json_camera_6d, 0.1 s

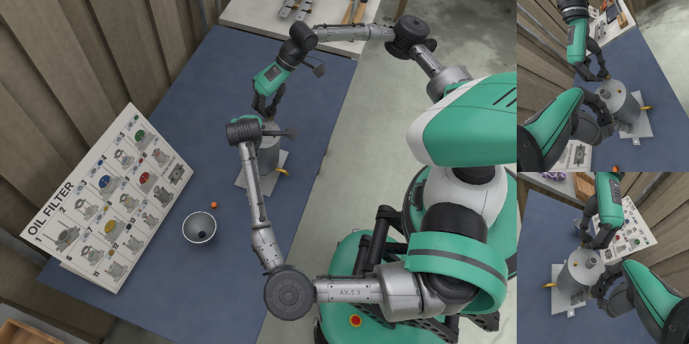R 32 -179 1070, 1 54 84, -86 44 -27, 17, tips 8 31 123, 24 65 126, 6 60 123, -10 43 56, -22 42 51. L -12 -68 1002, 1 53 85, -2 85 -53, 21, tips 20 -27 124, 24 -63 125, 6 -63 125, -10 -43 56, -22 -42 51. Base. Camera 1810, -1 -52 -85
{"right": {"position": [0.032, -0.179, 1.070], "rotation": [0.515, 0.722, -0.462, -0.857, 0.438, -0.271], "gripper": 0.017, "thumb": [0.008, 0.031, 0.123], "index": [0.024, 0.065, 0.126], "middle": [0.006, 0.060, 0.123], "ring": [-0.010, 0.043, 0.056], "little": [-0.022, 0.042, 0.051]}, "left": {"position": [-0.012, -0.068, 1.002], "rotation": [1.000, 0.017, -0.016, -0.023, 0.849, -0.527], "gripper": 0.021, "thumb": [0.020, -0.027, 0.124], "index": [0.024, -0.063, 0.125], "middle": [0.006, -0.063, 0.125], "ring": [-0.010, -0.043, 0.056], "little": [-0.022, -0.042, 0.051]}, "base": [0.000, 0.000, 0.000]}

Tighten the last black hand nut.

{"right": {"position": [0.036, -0.176, 1.066], "rotation": [0.510, 0.724, -0.464, -0.860, 0.436, -0.266], "gripper": 0.002, "thumb": [0.025, 0.048, 0.117], "index": [0.021, 0.050, 0.121], "middle": [0.006, 0.056, 0.122], "ring": [-0.010, 0.042, 0.056], "little": [-0.021, 0.042, 0.051]}, "left": {"position": [-0.011, -0.069, 0.999], "rotation": [0.989, 0.120, -0.080, -0.145, 0.841, -0.522], "gripper": 0.006, "thumb": [0.007, -0.054, 0.113], "index": [0.022, -0.050, 0.120], "middle": [0.006, -0.053, 0.120], "ring": [-0.011, -0.043, 0.056], "little": [-0.022, -0.041, 0.051]}, "base": [0.000, 0.000, 0.000]}
